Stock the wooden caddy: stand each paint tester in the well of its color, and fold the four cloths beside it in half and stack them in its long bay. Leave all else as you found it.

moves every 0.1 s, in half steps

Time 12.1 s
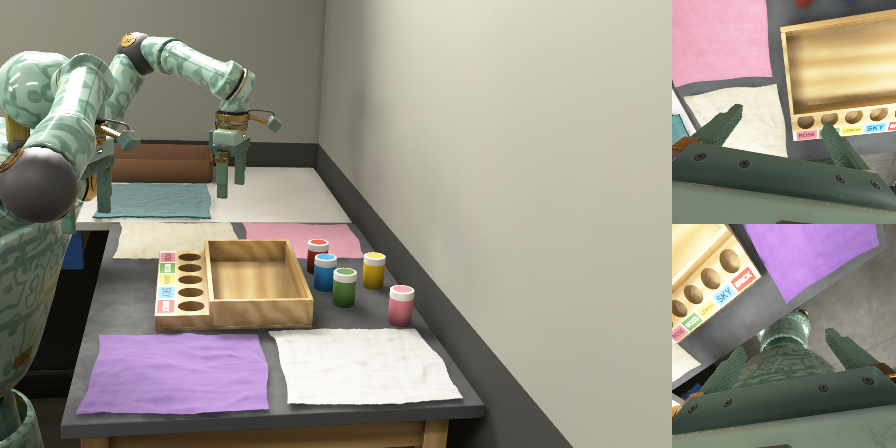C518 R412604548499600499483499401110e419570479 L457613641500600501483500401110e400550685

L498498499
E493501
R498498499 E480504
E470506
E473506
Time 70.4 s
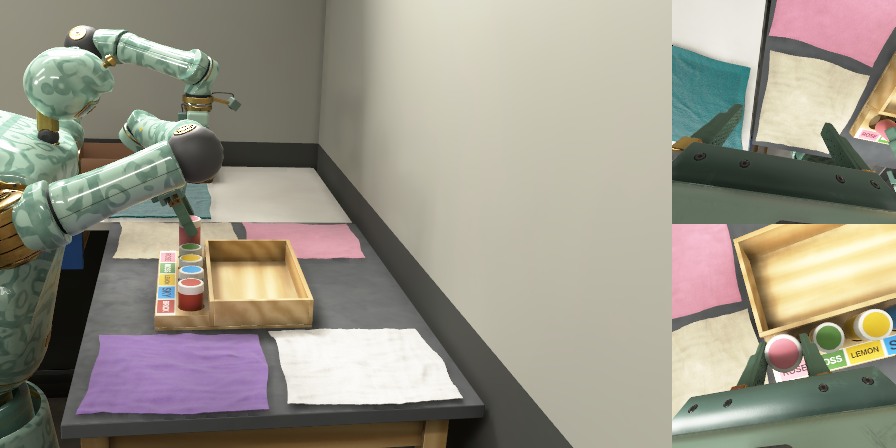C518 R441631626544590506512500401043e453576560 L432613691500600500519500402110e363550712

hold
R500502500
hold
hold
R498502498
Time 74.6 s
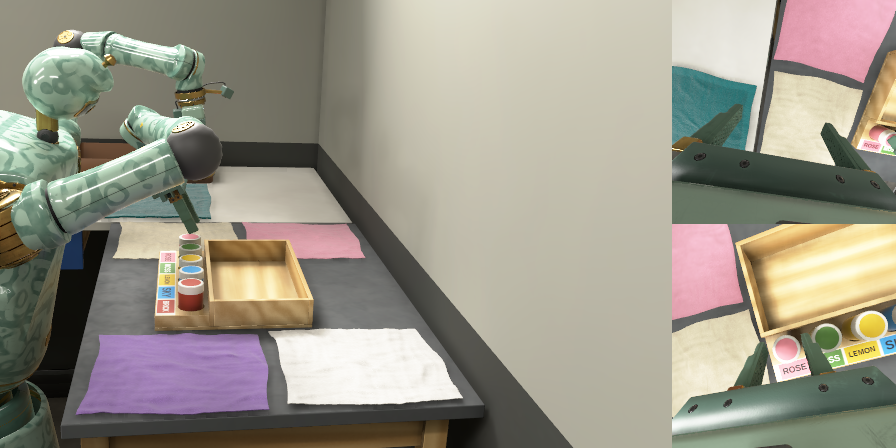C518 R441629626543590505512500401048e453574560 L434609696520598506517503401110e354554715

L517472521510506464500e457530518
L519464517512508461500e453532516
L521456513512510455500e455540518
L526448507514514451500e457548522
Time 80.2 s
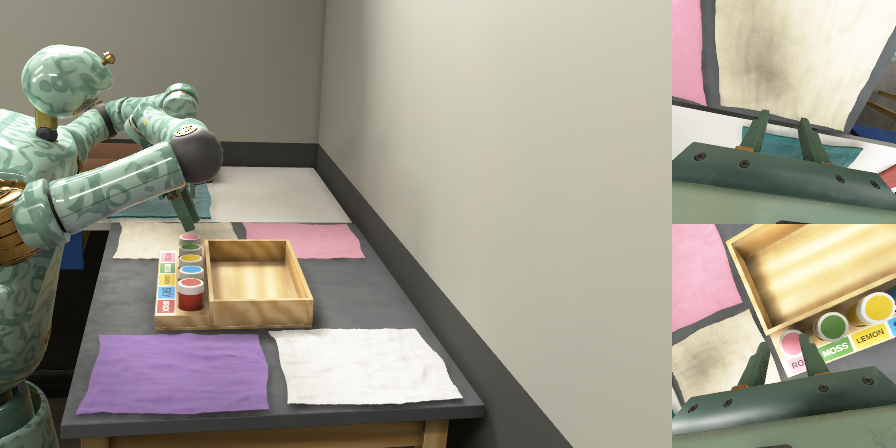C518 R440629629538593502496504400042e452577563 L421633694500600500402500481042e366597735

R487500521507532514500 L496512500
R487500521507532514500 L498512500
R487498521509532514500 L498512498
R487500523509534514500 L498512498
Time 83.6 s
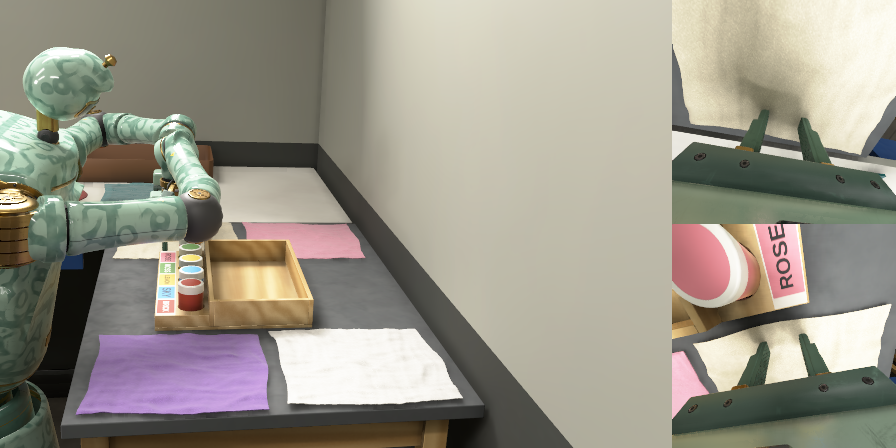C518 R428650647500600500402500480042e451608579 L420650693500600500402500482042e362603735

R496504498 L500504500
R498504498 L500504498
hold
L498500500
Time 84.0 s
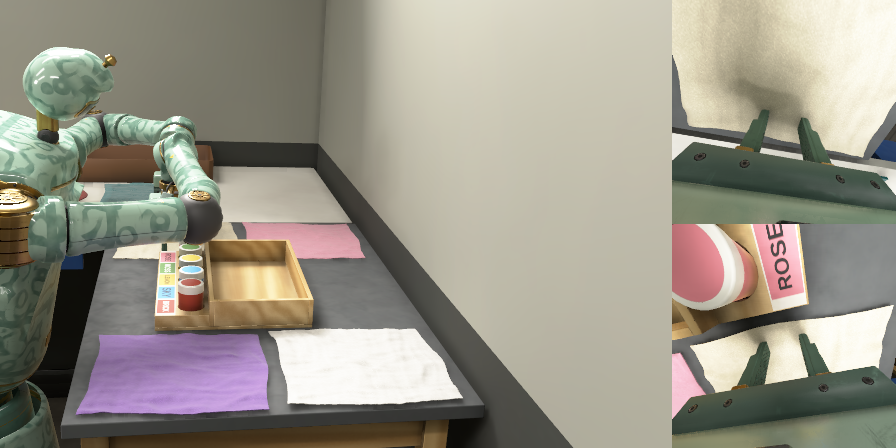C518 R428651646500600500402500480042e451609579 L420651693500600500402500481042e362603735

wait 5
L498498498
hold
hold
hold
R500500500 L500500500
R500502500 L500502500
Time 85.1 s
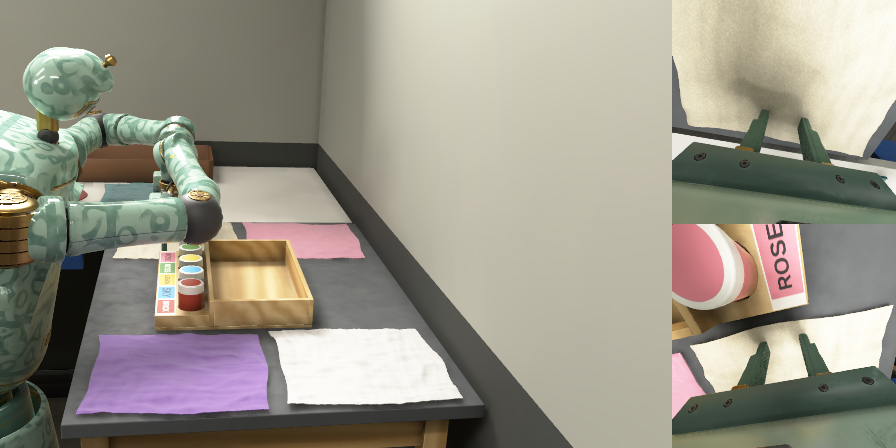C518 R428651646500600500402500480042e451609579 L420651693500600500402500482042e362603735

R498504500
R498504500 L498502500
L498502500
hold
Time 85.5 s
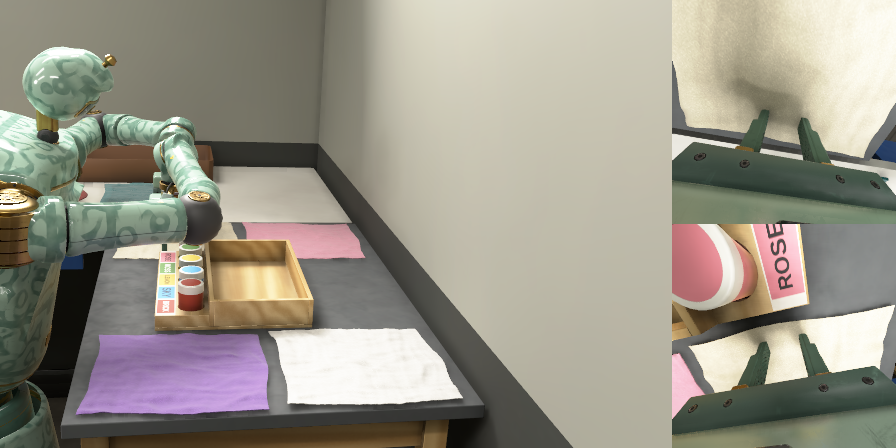C518 R428651647500600500402500480042e451609579 L420651693500600500402500482042e362603735

hold
R498502498500502500495 L500500500500500500495
hold
R500502500
hold
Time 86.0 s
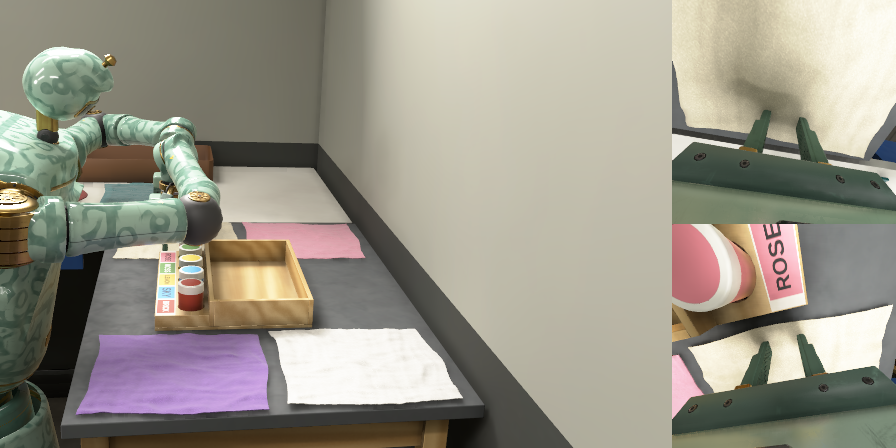C518 R428651646500600500402500481037e451609579 L420651693500600500402500481037e362603735

R500502500500500498495 L498500500500500500495
hold
hold
hold
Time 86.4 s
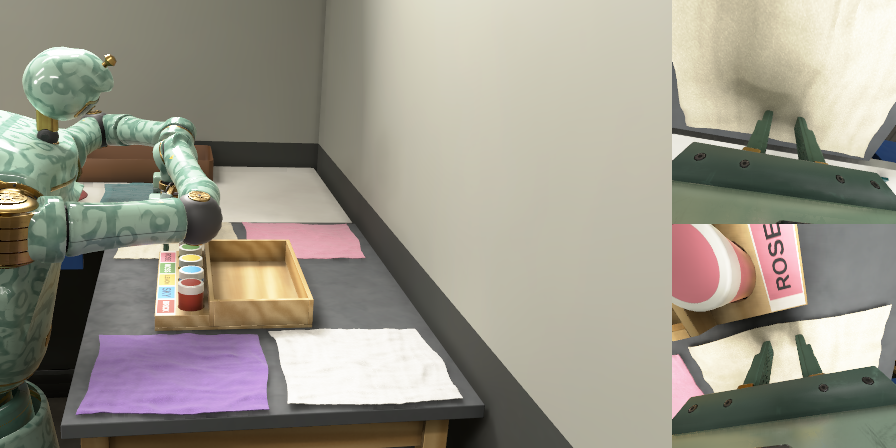C518 R428651646500600500402500481032e451609579 L420651693500600500402500482032e362603735

R502502500500500500495 L500500500500500500495
hold
hold
hold
R502502500500500498494 L500500500500500500495
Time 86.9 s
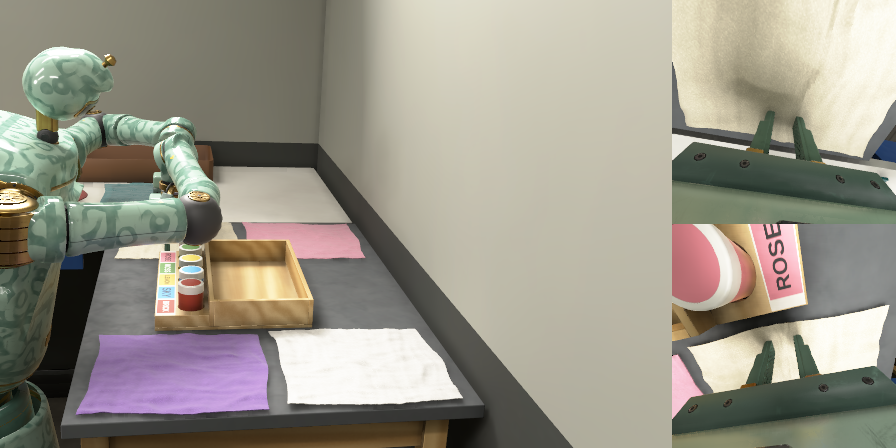C518 R428651646500600499402500481028e451609579 L420651693500600500402500481027e362603735

hold
hold
hold
R500502500502500500495 L500500498500500500495
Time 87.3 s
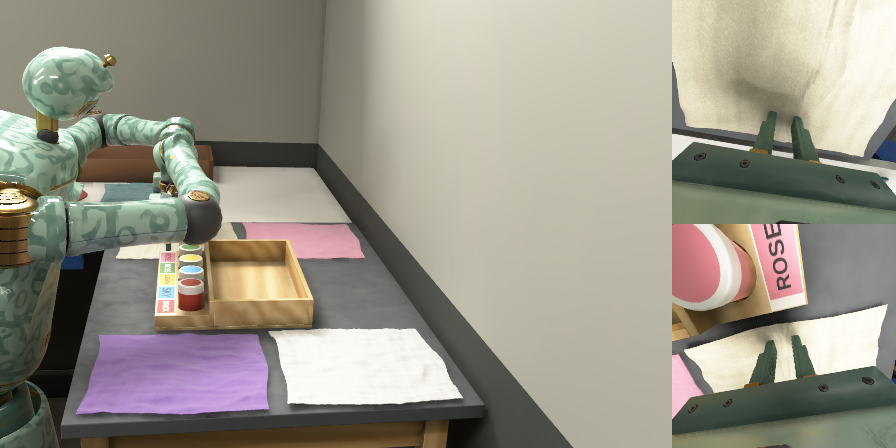C518 R428651646500600499402500481018e451609579 L420651693500600500402500481017e362603735

hold
hold
hold
R502502500500500498494 L498500500500500500495
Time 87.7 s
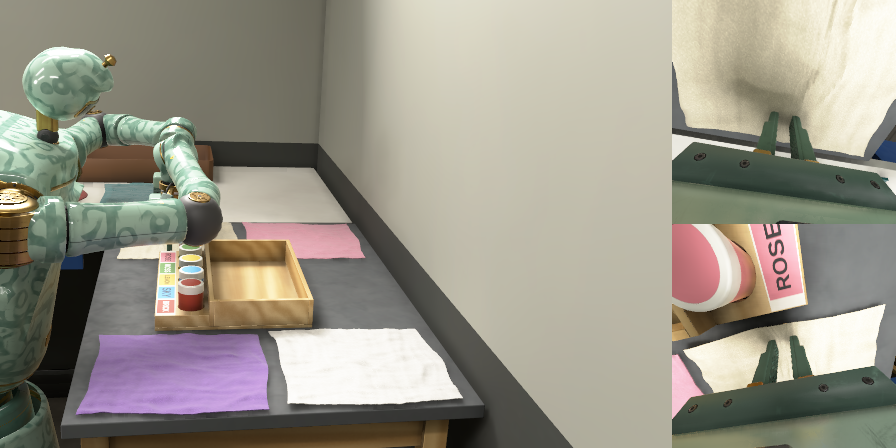C518 R428651646500600500402500480018e451609579 L420651693500600500402500481017e362603735

hold
hold
L500500500
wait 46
R502502500500500500495 L500500500500500500496
hold
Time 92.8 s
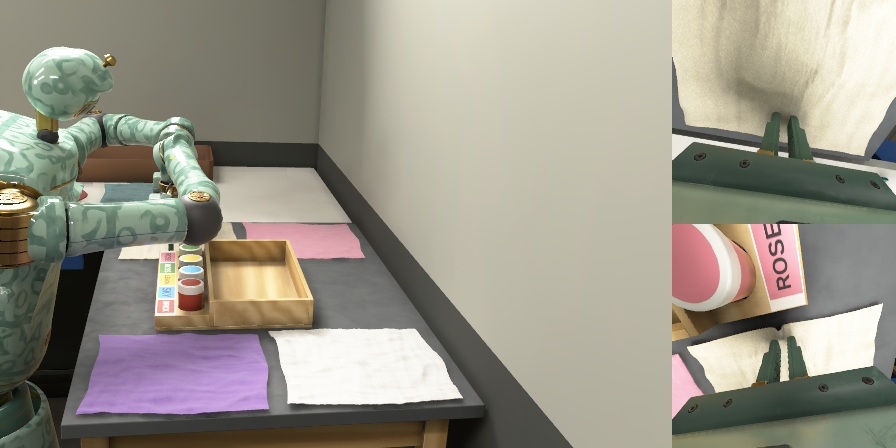C518 R428651646500600500402500480009e451609579 L420651693500600500402500481009e362603735

hold
hold
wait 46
L500500500500500500495
hold
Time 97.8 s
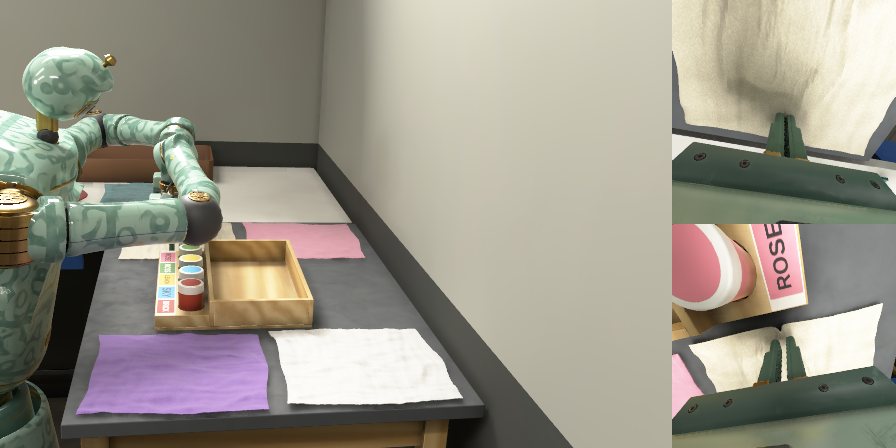C518 R428651647500600500402500480009e451609579 L420651693500600500402500481000e362603735

hold
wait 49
L500494500
L500488500500500500540
L500488500500500500540
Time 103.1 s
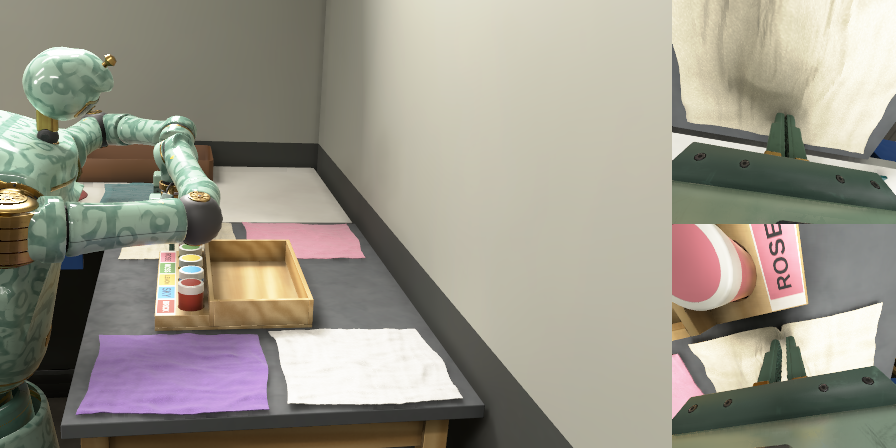C518 R428651647500600500402500480008e451609579 L420650693500600500402500481018e362603735

L498492498500500500540
L498496498500500500526
L500498500
hold
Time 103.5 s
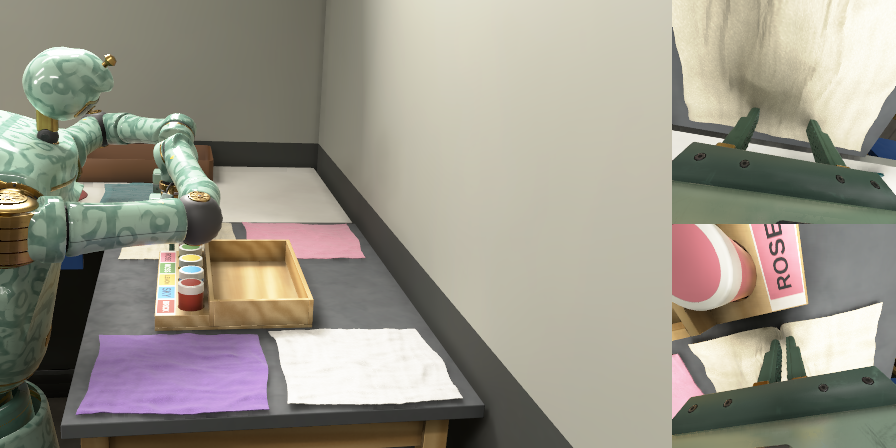C518 R428651647500600500402500480008e451609579 L420649693499600500402499481066e362602735

L500500500
L500504500
L500508500
L500510500
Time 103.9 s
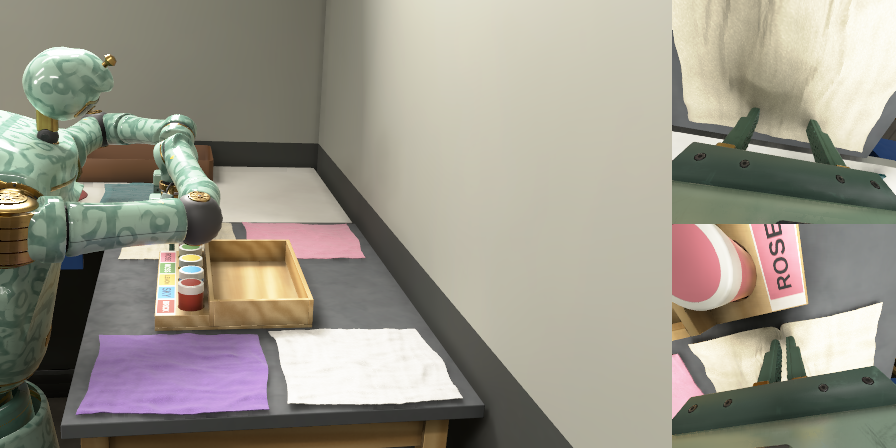C518 R428651647500600500402500480008e451609579 L420650693500600500402500482066e362603735

L498508498
L498506498
L500504500
L500504500
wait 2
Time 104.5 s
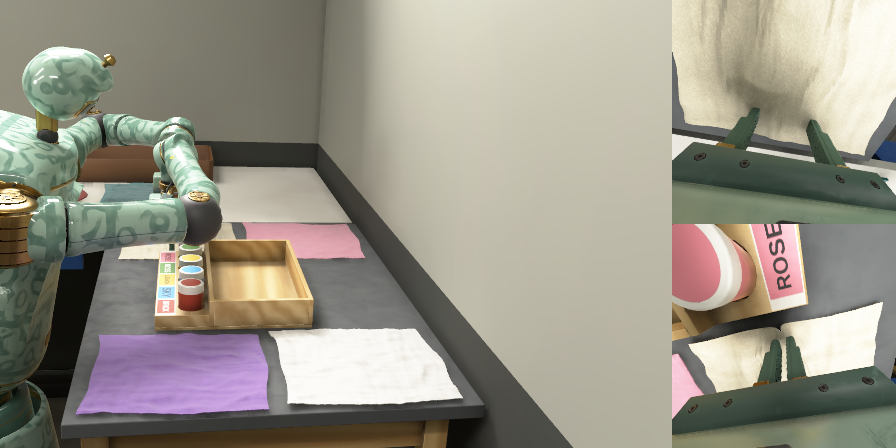C518 R428651647500600500402500480008e451609579 L420651693500600500402500481067e362603735

L500504500500500500495
hold
hold
hold
L500504500498500500493
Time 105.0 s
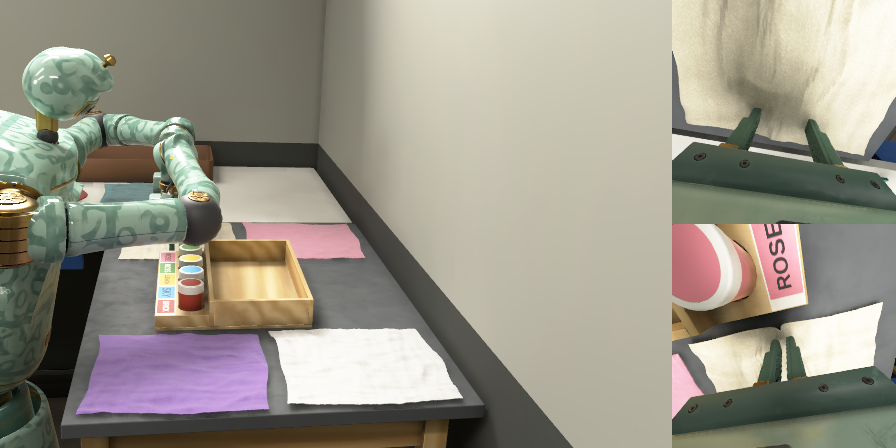C518 R428651647500600500402500480008e451609579 L420651693500600500402500481063e362603735

hold
L498504500500500500500
hold
L500504500500500500495
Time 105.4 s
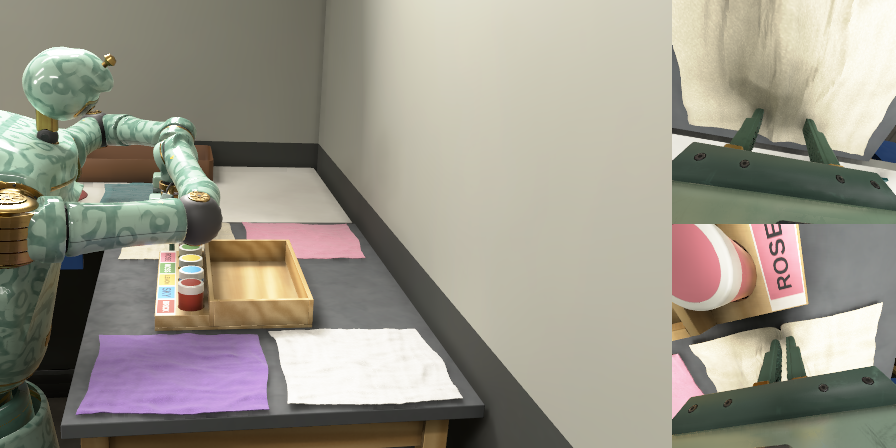C518 R428651646500600500402500480008e451609579 L420651693500600500402500481056e362603735

hold
hold
hold
L500504500500500500493
hold
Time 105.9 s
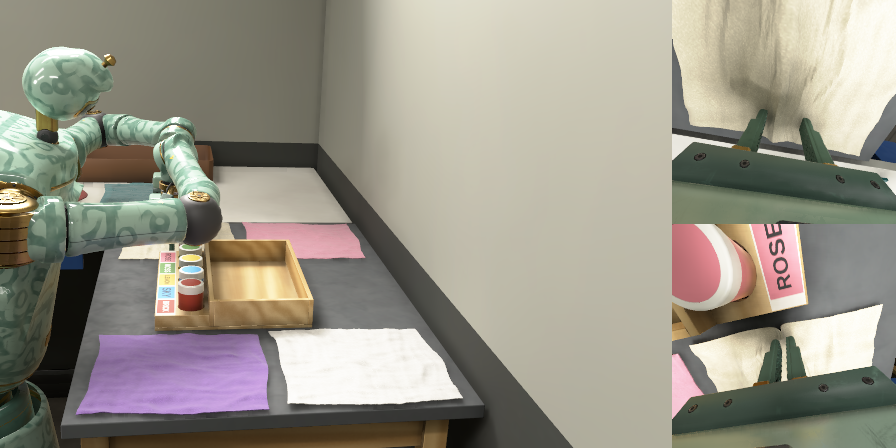C518 R428651647500600500402500480008e451609579 L420651693500600500402500481046e362603735

hold
hold
L500504500500500500495
hold
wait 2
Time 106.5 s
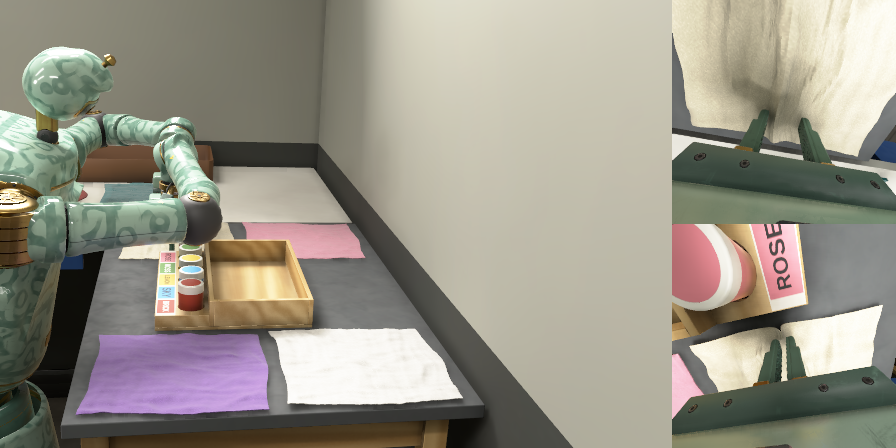C518 R428651647500600500402500480008e451609579 L420651693500600500402500481043e362603735

L500502500500500500493
hold
hold
hold
L500502500498500500495
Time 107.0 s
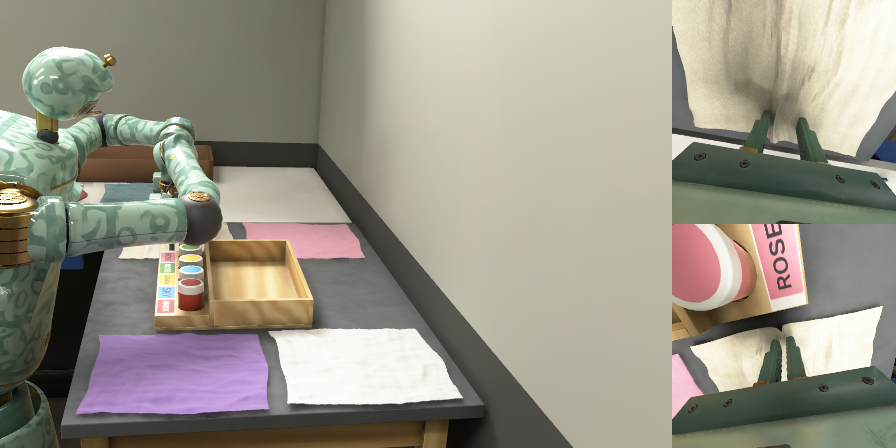C518 R428651647500600500402500480008e451609579 L420651693500600500402500481036e362603735

hold
hold
hold
L500502500500500500494
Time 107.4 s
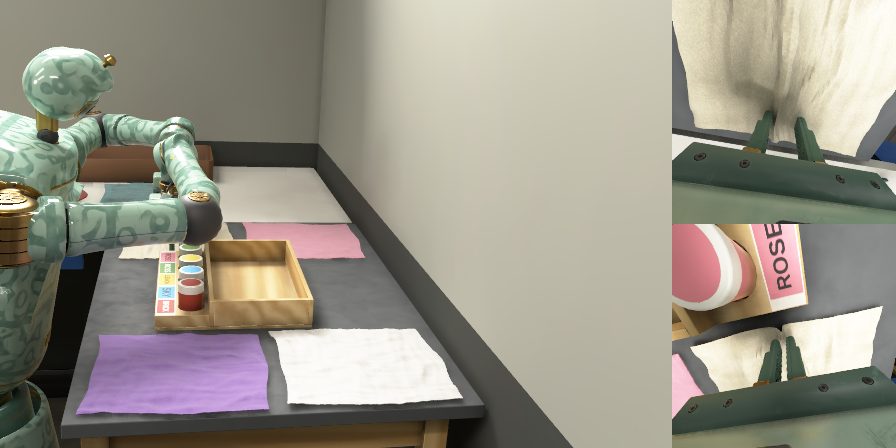C518 R428651647500600500402500480008e451609579 L420651693500600499402500481032e362603735

hold
hold
hold
L500502500500502500495
hold
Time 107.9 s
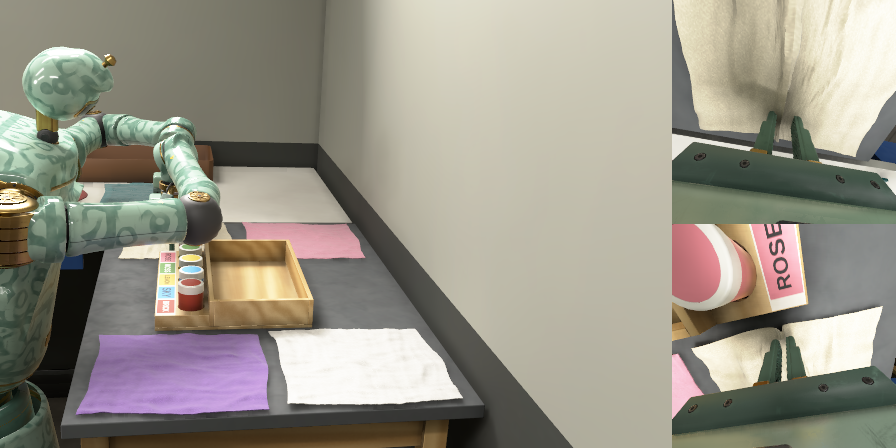C518 R428651647500600500402500480008e451609579 L420651693500600500402500481022e362603735

hold
hold
L500502500500500500494
hold
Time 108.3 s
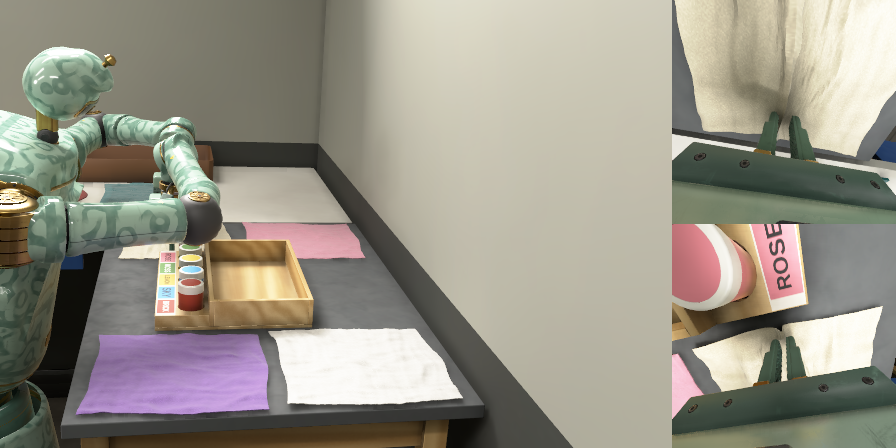C518 R428651647500600500402500480008e451609579 L420651693500600500402500482017e362603735

hold
hold
L498502500500500500494
hold
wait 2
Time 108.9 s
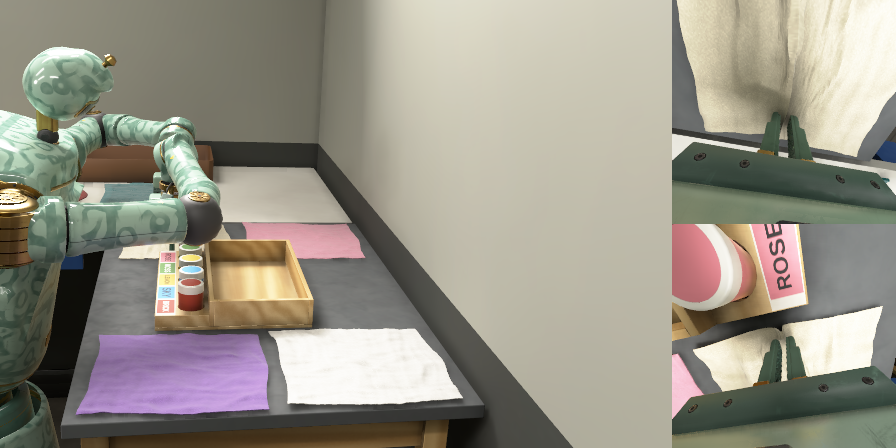C518 R428651647500600500402500480008e451609579 L420651693500600500402500482012e361603735

L498502500500500502495
hold
hold
L498502500500500500500
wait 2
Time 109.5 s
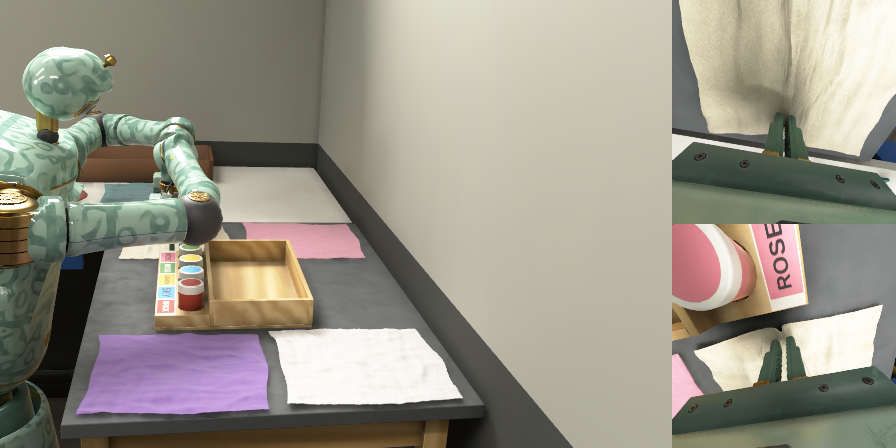C518 R428651647500600500402500480008e451609579 L420651693500600500402500482005e362603735

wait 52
R502498500 L498496500
R502492500 L498490500
R502484498 L500482500500500500495
R502476498500500498495 L502476498
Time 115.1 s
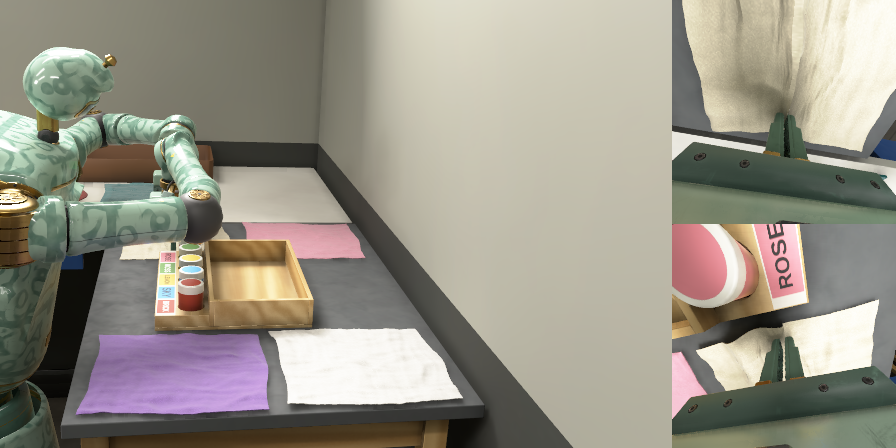C518 R428650647500600500402500480005e451608579 L420650693500600500402500482002e362603735

R502470500 L502470500
R504466502500500500500 L502464500e506484500
R502474500 L502472500
R500486498
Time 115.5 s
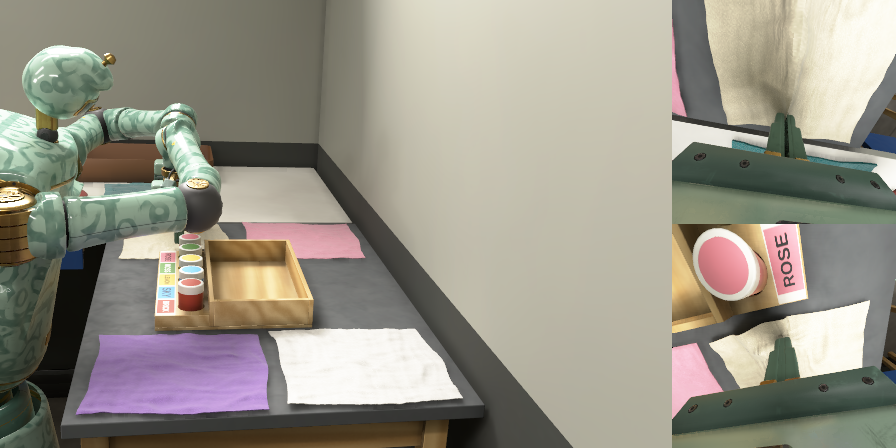C518 R429644647500600500402500480000e450603579 L420644693500600500402500481002e363600735

hold
hold
hold
R498500500500500500540 L498506498
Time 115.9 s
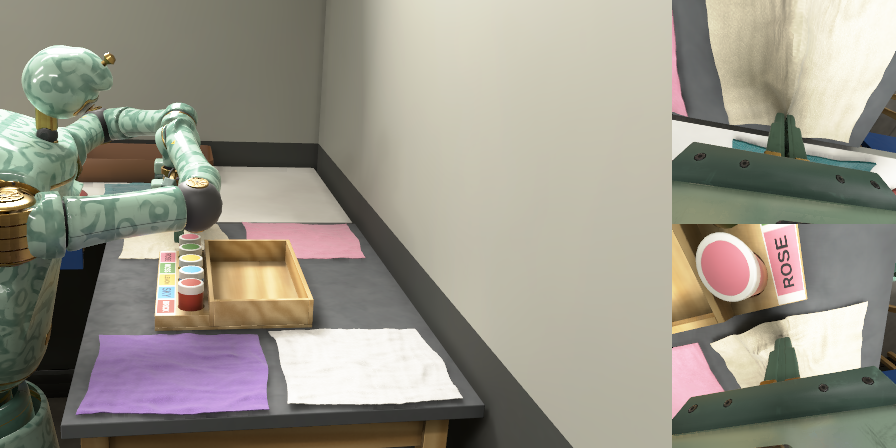C518 R429643647500600500402500480000e450603579 L421643693500600500402500482002e363600735

R500502500500500500540 L498516498
R500504500500500500540 L498524500
R500504500500500500540 L498524500
R500504500 L498522500
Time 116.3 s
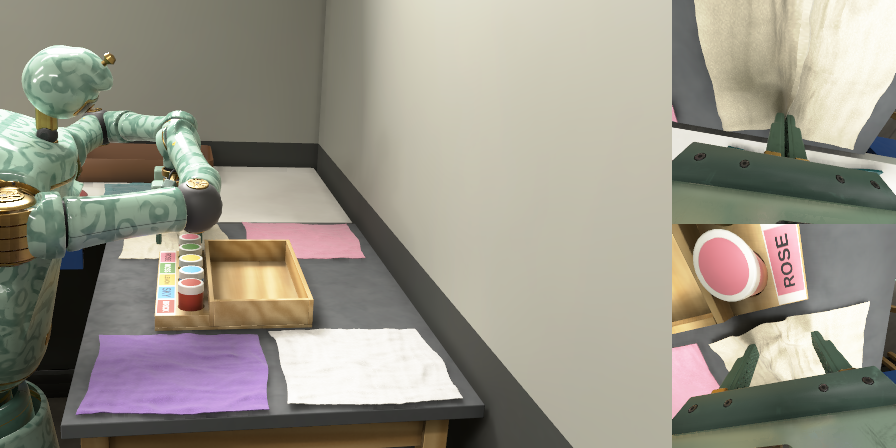C518 R429644647500600500402500480076e450603579 L420648693500600500402500482002e362601735

L500520500
R500502500 L500514500
R502504500 L500512500500500500516
hold
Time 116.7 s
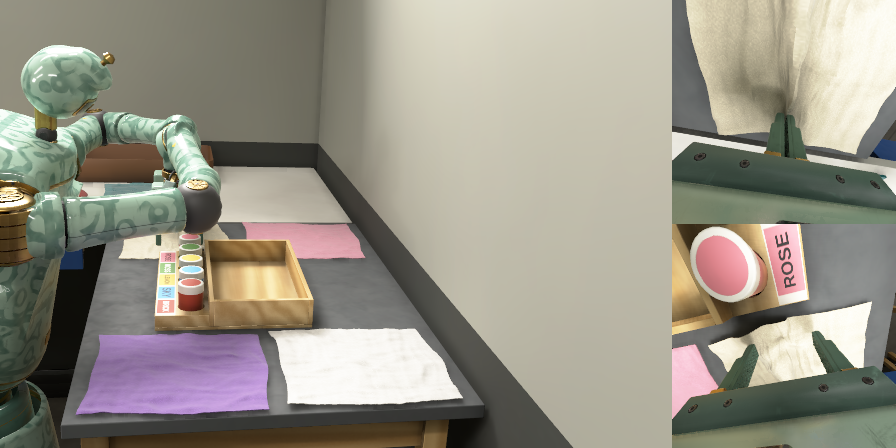C518 R430645647500600500402500480076e450604579 L420650693499600500402499481002e362602735

R502504500 L500508500500500500534
hold
hold
hold
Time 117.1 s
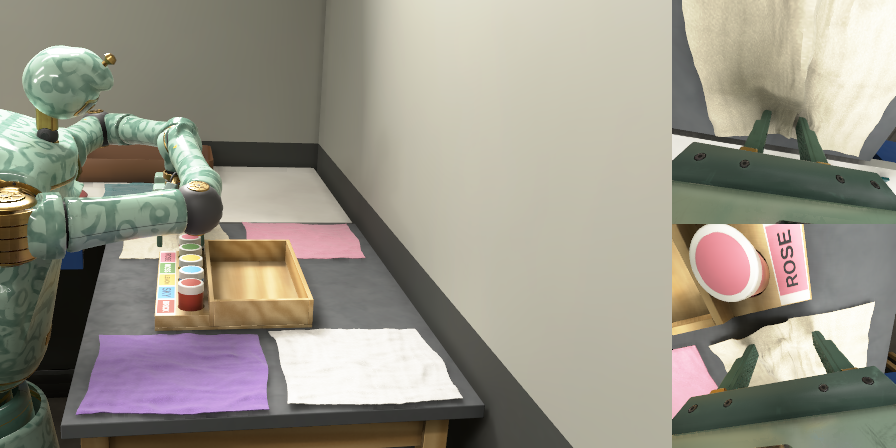C518 R430646647500600500402500480076e451604579 L420651693499600500402499481036e362602735

hold
L500498500
hold
hold
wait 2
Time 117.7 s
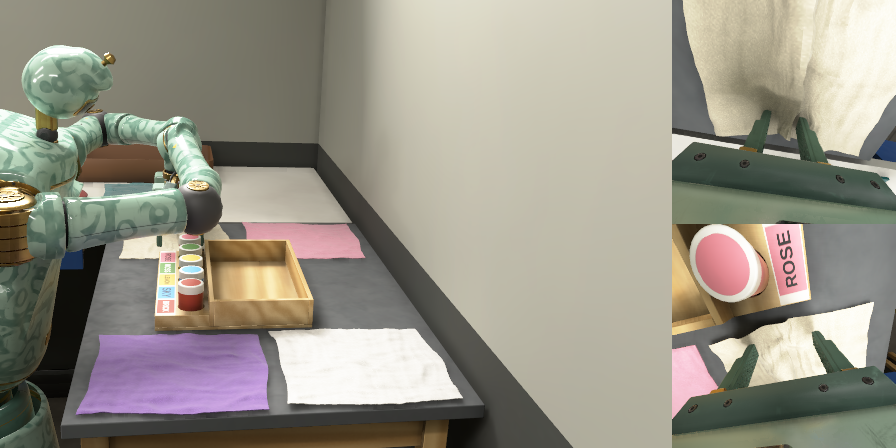C518 R430645647500600500402500480076e450604579 L420651693500600500402500481036e362602735

L498498500500500500514
hold
hold
hold
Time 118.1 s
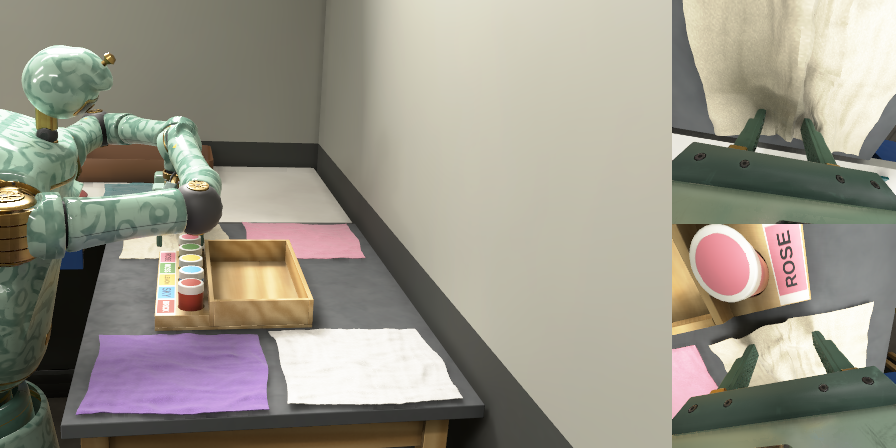C518 R430645647500600500402500480076e450604579 L420651693499600500402499481050e362602735

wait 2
L500498498500500500510
L500494498
L498486500500500500519
L498480500
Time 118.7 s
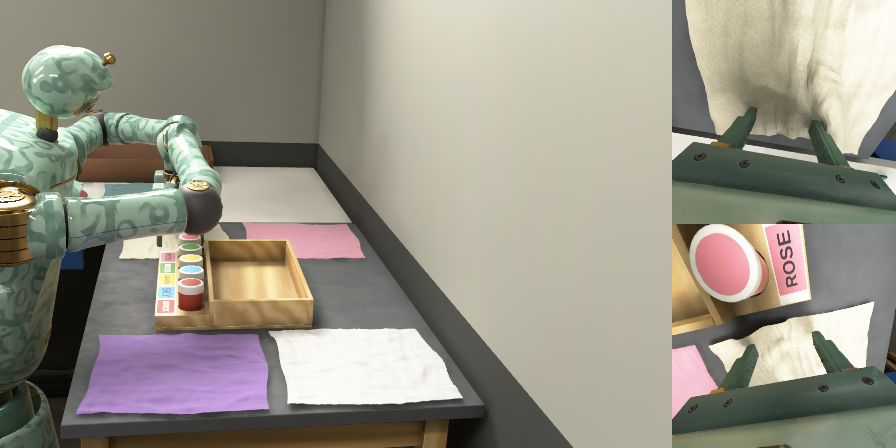C518 R430645647500600500402500480076e450604579 L420650693499600500402499481073e362602735

L498478500
L500484500
hold
hold
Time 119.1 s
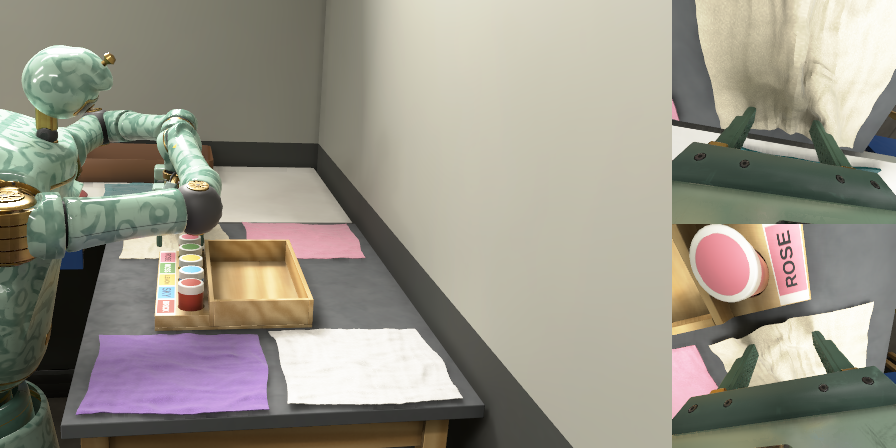C518 R430645647500600500402500480076e450604579 L420647693499600500402499481076e363601735

hold
R502494500500500502474 L502494500500500500474
R506488502 L506488500500500502500
R512482505500502504500 L510482502
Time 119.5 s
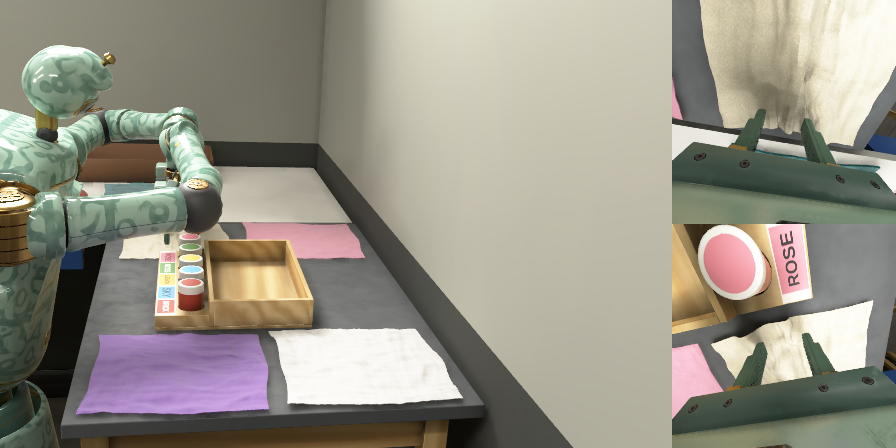C518 R431644647499600500402499480050e450603579 L421645694499600500402498482050e363601735

R518480507500502506500 L514478507500500504500
R528484509 L524478511500500504500
R537492512500500502500 L532484511500500504500
R543498512 L537494514
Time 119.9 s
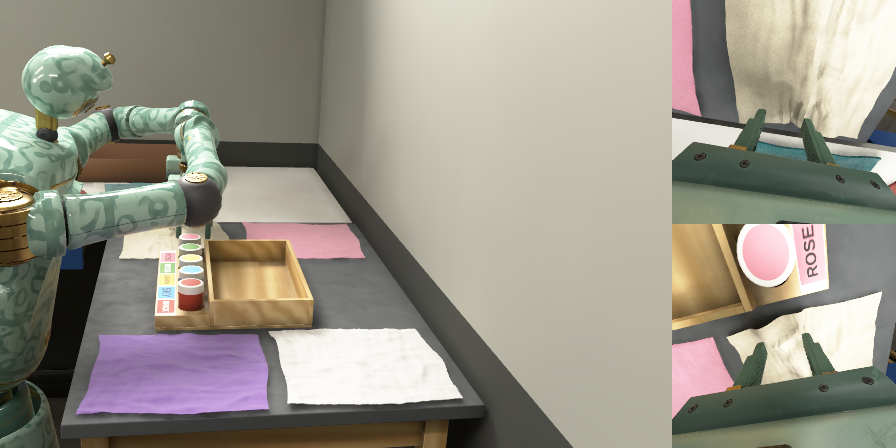C518 R438642649496600499402496481050e450601580 L427642696496600499402496481050e368599735

R543502512 L539500516
R545504514 L541502518
R545504514 L541504518
R541506514 L537508516
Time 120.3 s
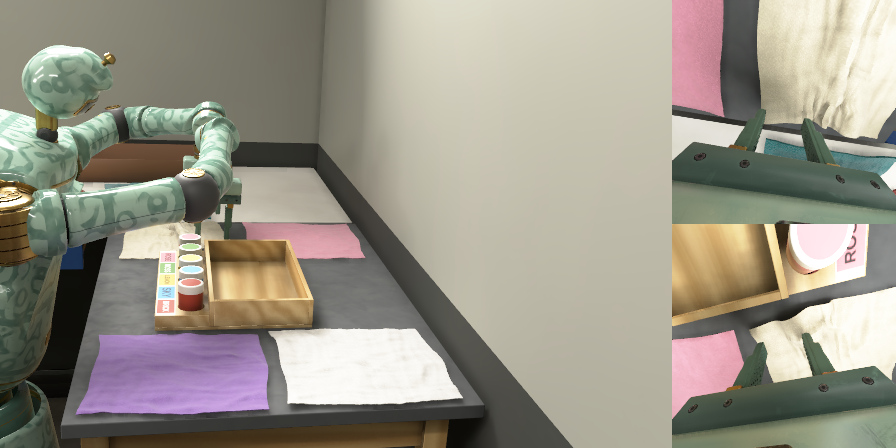C518 R447643652495600499402495481050e449599581 L436643700495600499402495482050e375598734

R537510512 L532512511
R526520507 L522522507
R512530503 L510530504
R502534500 L502532502
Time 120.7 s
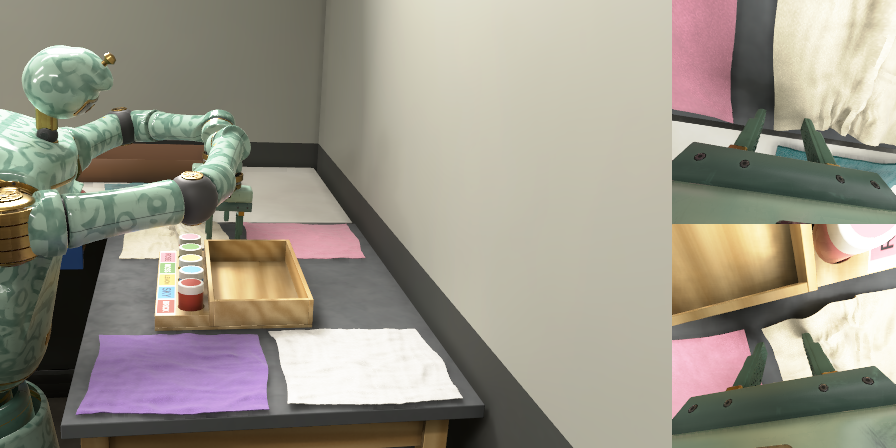C518 R452648654495600499402495481050e448601583 L440648701495600499402495482050e378600733

R500528500 L498526500
R498520500e500520502 L498518498e498500500
R498512500e500516502 L500510500
R498506500 L500504500
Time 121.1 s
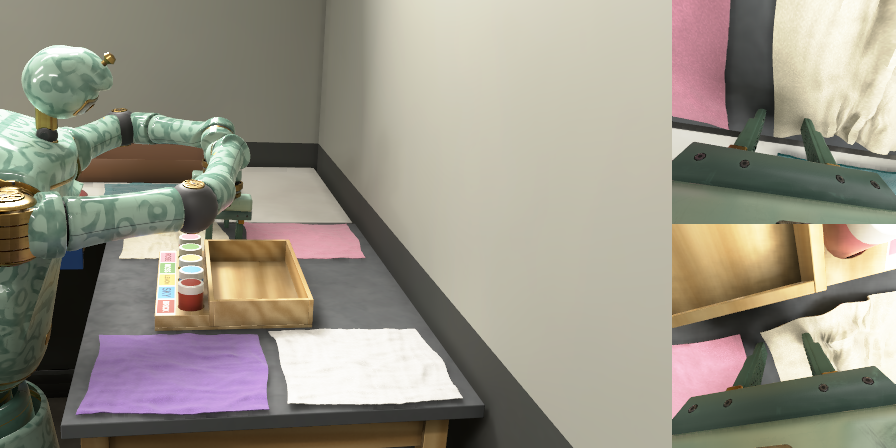C518 R452652654496600500402496481050e448605583 L440651701496600499402496482050e377600734

hold
hold
R498502498500500500496 L496502498500498500496
R496504498500500500491 L494504498500498500491
R494504498 L492504498
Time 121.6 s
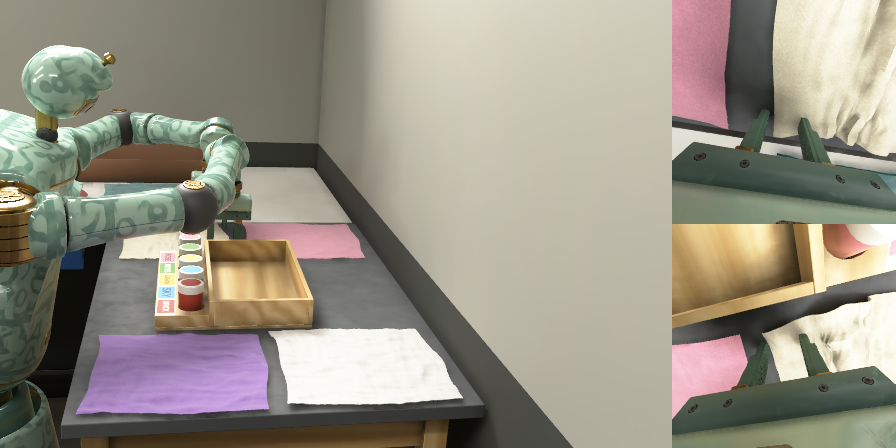C518 R451652654496600500402496481041e448605583 L439652701497600500402497481042e377600734

R492504498498500502494 L490504498500500502494
R492504498 L490504498
R492504500500500500495 L492504500498500502496
R490504498 L490504498
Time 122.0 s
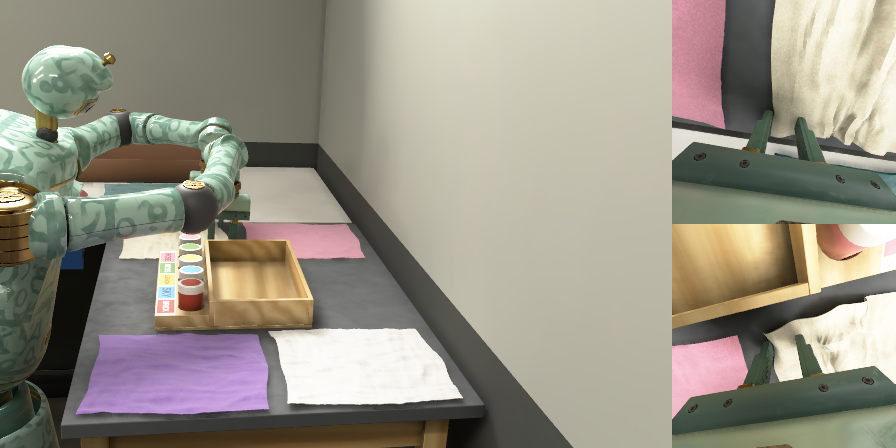C518 R451652654496600499402496481032e448605583 L439652701496600500402496481033e376601734

R490504498500500500495 L490504498500500500494
R488504497 L488504497
R492504500498500502496 L492504500500500502496
R490504500 L490504500
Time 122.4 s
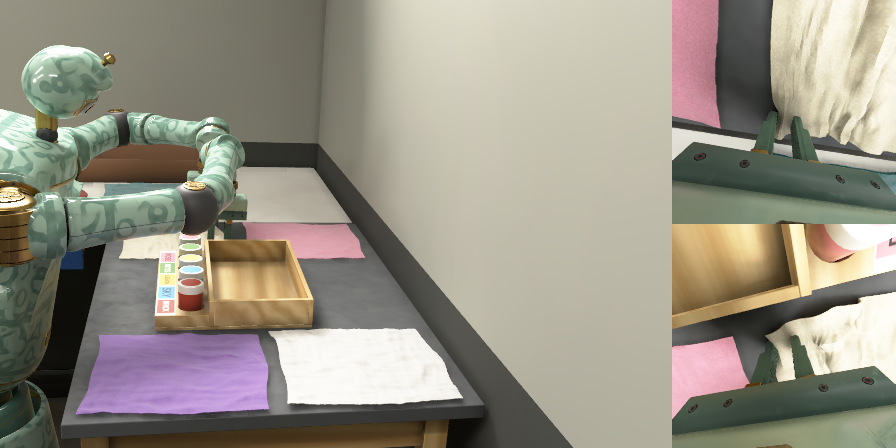C518 R449652653496600499402496481020e448605582 L437652701496600500402496481020e375601734

R492504500500500500500 L492504500
hold
R492504498
hold
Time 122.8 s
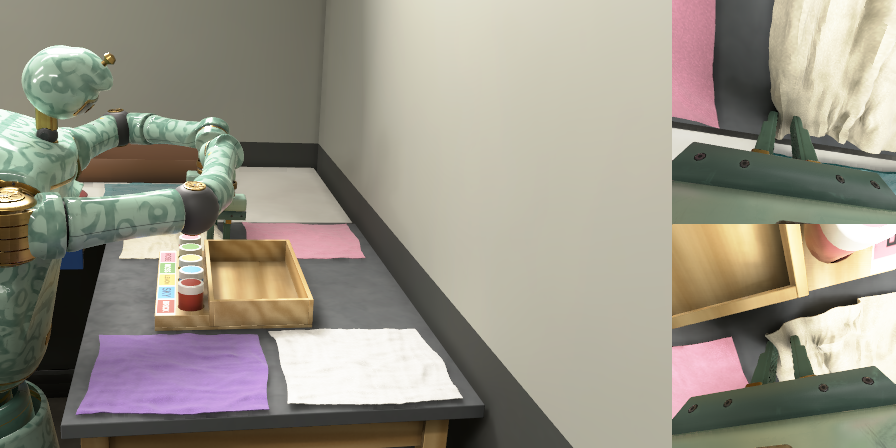C518 R449652653496600500402496481020e449605582 L437652700496600500402496481020e375601734

hold
R492504500500500502496 L492504498500500500496
R490504500500500502490 L490502498500500500490
R492504500 L492502500
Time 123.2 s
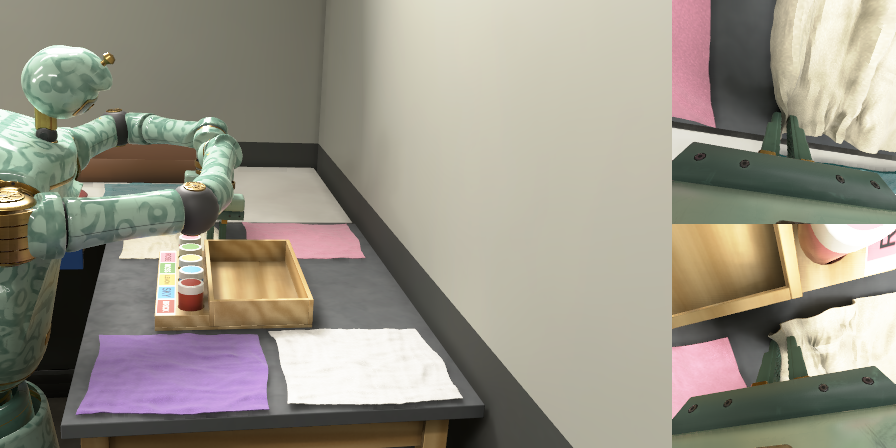C518 R448652653496600500402496481011e449605582 L435651700496600500402496481010e374601734

R494504500500500500497 L494504500498500500497
R490504500 L490502500
R492504500500500500495 L490504498
R490504498 L490504498
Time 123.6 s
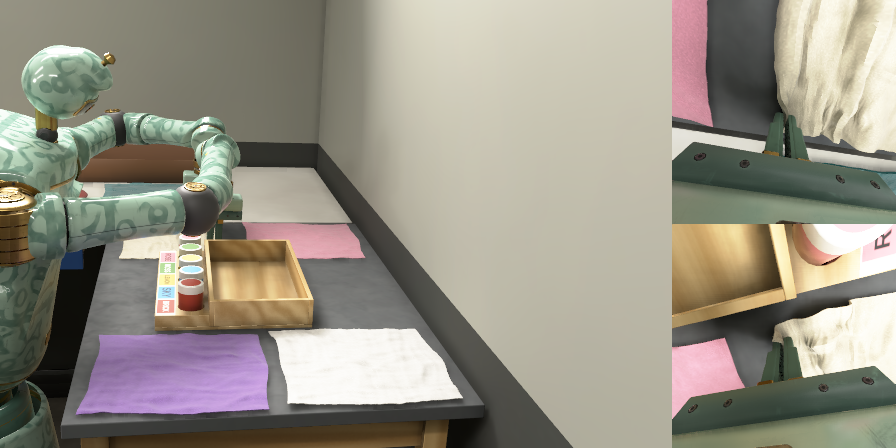C518 R447651653496600500402496481003e449605582 L435651700497600499402497481005e373601734

R492504498 L490504498
hold
R494504500
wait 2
R494498500 L496496500
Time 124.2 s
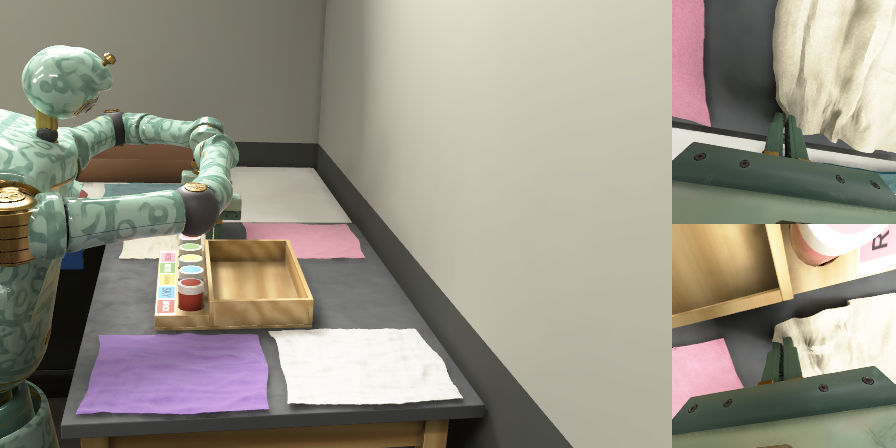C518 R446651653496600500402496481003e449605582 L434651700497600499402497481005e372601734

R494490498500500500500 L498490500
R496478498500500498500 L502478500500500498495
R498468498500500496500 L506470500502500496500
R500460498500500494500 L510462500502500494500
